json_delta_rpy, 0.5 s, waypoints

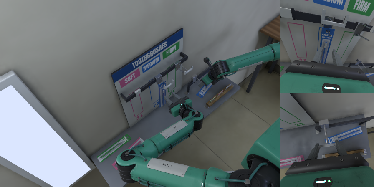R 610 -220 136, 42 0 -91, 1 -100 0, 56. L 612 56 258, 97 -14 -20, -14 -99 0, 35. Base. Camera 96 508 1217, 53 -29 -80, -61 -78 -13

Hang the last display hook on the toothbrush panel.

{"right": {"position": {"x": -49.7, "y": 112.0, "z": 109.8}, "rotation": {"roll": -0.1, "pitch": 0.1, "yaw": 0.0}, "grip": 0.45}, "left": {"position": {"x": -19.2, "y": 12.0, "z": -20.3}, "rotation": {"roll": 5.0, "pitch": -5.4, "yaw": -27.5}}, "base": {"forward": -0.1, "left": -0.2, "turn_left": 0.0}}
